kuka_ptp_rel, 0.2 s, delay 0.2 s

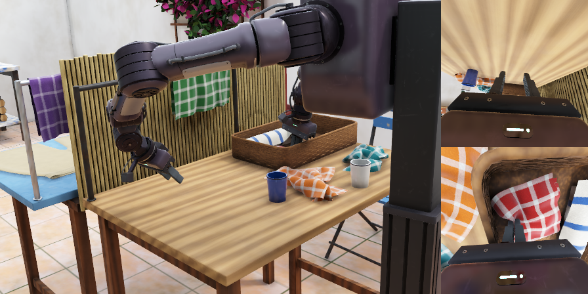R joints 89 69 -125 105 -46 -17 -142, 439 -358 39, 21 -3 -98, 97 -13 21, 2. L joints 80 47 -110 79 -39 34 37, 527 147 92, -4 -67 -74, 100 -5 -1, 39. Torso joints 794. Camera -448 1068 583, 62 -72 -29, -77 -64 -5

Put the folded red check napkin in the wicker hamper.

R: PTP_REL {A1 -0.16, A2 -2.56, A3 0.53, A4 -2.81, A5 -3.22, A6 3.78, A7 1.25}
R: GRIP(0.0)
L: PTP_REL {A1 -0.01, A2 -0.07, A3 -0.01, A4 -0.13, A5 0.00, A6 0.07, A7 -0.02}
